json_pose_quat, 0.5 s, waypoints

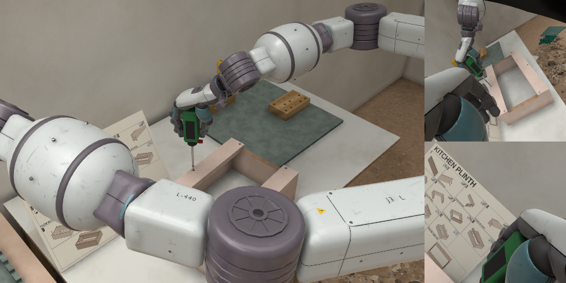R 776 60 271, 6 2 -100, 99 10 6, 33, tips 8 31 151, 33 81 154, 10 89 154. L 746 474 406, 0 0 -100, 8 100 0, 51, tips 21 -22 153, 30 -93 155, 6 -93 155. Base. Camera 190 902 1078, 40 -66 -63, -85 -52 0
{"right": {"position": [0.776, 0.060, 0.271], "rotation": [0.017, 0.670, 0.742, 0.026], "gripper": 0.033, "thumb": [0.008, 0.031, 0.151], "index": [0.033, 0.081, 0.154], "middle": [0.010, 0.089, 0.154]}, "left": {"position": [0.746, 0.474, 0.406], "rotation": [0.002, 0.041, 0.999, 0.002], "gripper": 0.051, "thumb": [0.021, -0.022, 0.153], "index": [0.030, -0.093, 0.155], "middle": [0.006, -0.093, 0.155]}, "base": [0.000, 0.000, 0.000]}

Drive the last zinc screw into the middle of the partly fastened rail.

{"right": {"position": [0.777, 0.059, 0.257], "rotation": [0.015, 0.671, 0.741, 0.025], "gripper": 0.018, "thumb": [0.024, 0.072, 0.137], "index": [0.031, 0.063, 0.148], "middle": [0.008, 0.065, 0.146]}, "left": {"position": [0.749, 0.474, 0.407], "middle": [0.005, -0.093, 0.155]}}
